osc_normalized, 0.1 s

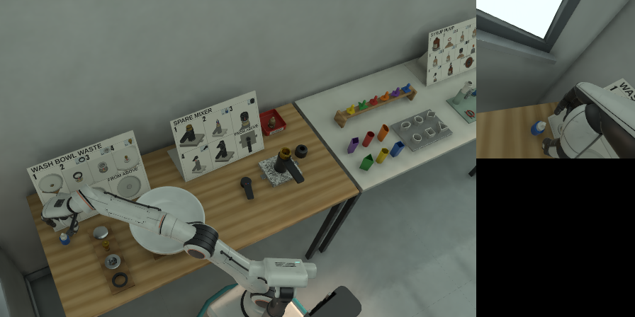R 718 486 104, 0 0 -100, 81 58 -1, 39, tips 22 24 176, 22 108 178, 9 62 105, -14 57 94, -30 55 85. Base. Camera -216 595 1752, 40 -43 -81, -62 -78 11

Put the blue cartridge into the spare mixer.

[0.001, 0.010, -0.002, -0.004, -0.002, 0.002, 0.43, 0.000, 0.000, 0.000, 0.000, 0.000, 0.000, 0.000, 0.000, 0.000, 0.000, 0.000, 0.000, 0.000, 0.000, 0.000, 0.000, 0.000, 0.000]
